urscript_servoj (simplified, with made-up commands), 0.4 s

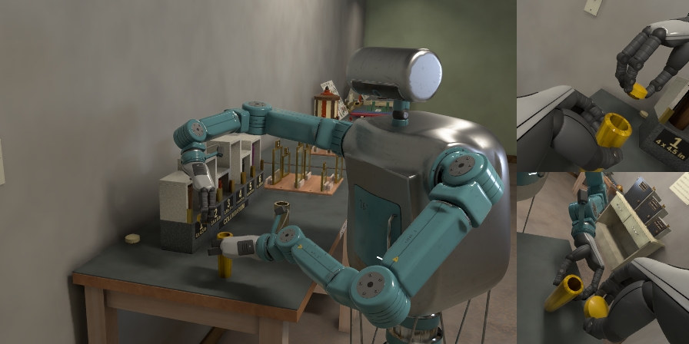R joints 114 56 -104 92 129 -65 -60, 513 -231 153, 0 0 -100, 6 100 0, 30, tips 16 23 124, 22 69 125, 4 69 126. L joints 59 12 -81 101 -4 -40 134, 471 -187 80, 0 -93 -37, -100 0 0, 34, tips 15 -22 125, 21 -71 125, 5 -71 125. Torso joints 237. Base. Camera 883 1066 612, -36 -90 -25, -93 37 1
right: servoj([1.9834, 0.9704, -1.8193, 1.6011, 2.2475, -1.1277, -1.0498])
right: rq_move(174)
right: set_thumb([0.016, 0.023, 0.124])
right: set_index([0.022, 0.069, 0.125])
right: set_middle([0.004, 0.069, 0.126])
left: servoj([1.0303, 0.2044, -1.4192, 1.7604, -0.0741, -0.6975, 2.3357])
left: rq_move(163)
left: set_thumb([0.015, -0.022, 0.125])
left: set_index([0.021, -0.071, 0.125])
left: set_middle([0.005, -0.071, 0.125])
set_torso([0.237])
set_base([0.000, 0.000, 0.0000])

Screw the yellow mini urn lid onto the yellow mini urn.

right: servoj([1.9482, 0.8705, -1.7929, 1.4717, 2.3315, -1.3241, -1.3449])
right: rq_move(214)
right: set_thumb([0.017, 0.038, 0.120])
right: set_index([0.020, 0.059, 0.123])
right: set_middle([0.005, 0.063, 0.124])
left: servoj([1.0266, 0.2038, -1.4198, 1.7548, -0.0774, -0.6920, 2.3370])
left: rq_move(203)
left: set_thumb([0.016, -0.037, 0.121])
left: set_index([0.020, -0.061, 0.122])
left: set_middle([0.005, -0.067, 0.124])
set_torso([0.239])
set_base([0.000, 0.000, -0.0001])
